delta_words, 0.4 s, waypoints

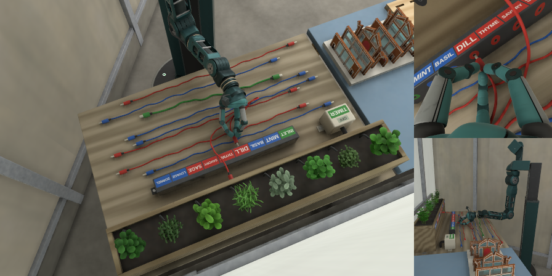R 54 1013 415, 3 54 -84, -66 64 39, 7, tips 0 -15 153, 9 5 152, -8 5 152. Base. Camera 1057, -4 93 37, 100 4 0

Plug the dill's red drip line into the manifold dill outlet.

R right 6 near 12 tipaway 0 close 7t500500500i488494493m512494493
